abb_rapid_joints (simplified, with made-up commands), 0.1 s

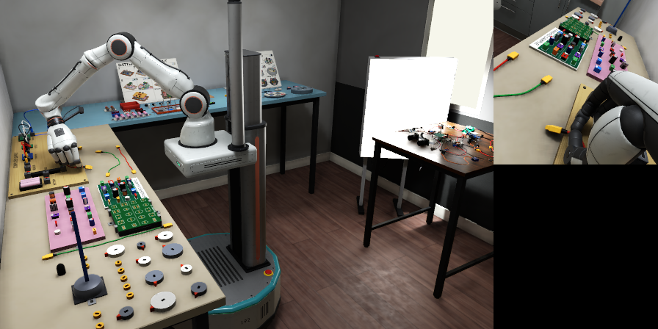R joints 26 44 86 -119 -96 83, 544 -126 867, -19 5 -98, 3 100 5, 0, tips 25 57 155, 27 73 158, 10 64 89, -14 61 79, -31 60 72. Torso joints 529. Base. Camera 606 1561 1516, -41 -82 -39, -89 45 -2
MoveAbsJ [26.5,43.7,86.4,-119.4,-95.5,83.2], v10, fine, tool0;
g_MoveTo 0.0;
Set_thumb [24.6,57.0,155.3];
Set_index [26.6,73.2,157.6];
Set_middle [9.6,64.1,89.0];
Set_ring [-14.2,61.3,78.9];
Set_little [-31.5,59.7,71.8];
Set_torso [528.6];
Set_base [0.0,0.0,0.0];

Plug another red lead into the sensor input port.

MoveAbsJ [26.6,43.8,86.7,-119.4,-94.9,82.6], v40, fine, tool0;
Set_thumb [24.6,54.0,153.3];
Set_index [25.6,79.2,155.6];
Set_middle [8.6,63.1,95.0];
Set_ring [-14.2,58.3,87.9];
Set_little [-29.5,55.7,76.8];
Set_base [0.1,0.2,0.0];
